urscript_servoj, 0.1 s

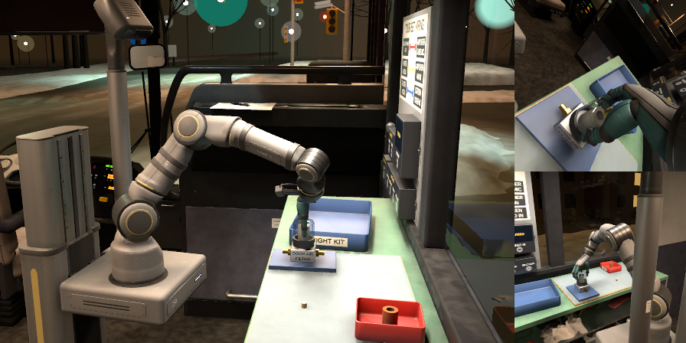R joints -39 31 -45 86 56 89 -119, 461 142 967, 1 0 -100, -25 97 0, 52, tips 13 7 105, 17 71 105, 4 71 106. Torso joints 487. Base. Camera 714 -1182 1424, -27 94 -22, 96 27 0
servoj([-0.6739, 0.5360, -0.7822, 1.5063, 0.9720, 1.5501, -2.0842])
rq_move(91)
set_thumb([0.013, 0.007, 0.105])
set_index([0.017, 0.071, 0.105])
set_middle([0.004, 0.071, 0.106])
set_torso([0.487])
set_base([0.000, 0.000, 0.0000])

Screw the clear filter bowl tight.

servoj([-0.6606, 0.5489, -0.7710, 1.4868, 0.9643, 1.5730, -2.0951])
rq_move(146)
set_thumb([0.013, 0.008, 0.105])
set_index([0.017, 0.070, 0.105])
set_middle([0.004, 0.071, 0.105])
set_base([0.000, 0.000, 0.0002])
